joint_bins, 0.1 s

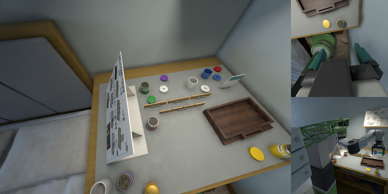R joints 143 98 -76 129 105 -96 -14, 353 -418 313, 0 0 -100, 2 -100 0, 94. Torso joints 434. Base. Head -12 58. Camera 509 181 541, 52 -11 -85, -21 -98 0

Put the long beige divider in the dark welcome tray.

121 125 126 135 125 130 127 146 128 128 128 128 128 128
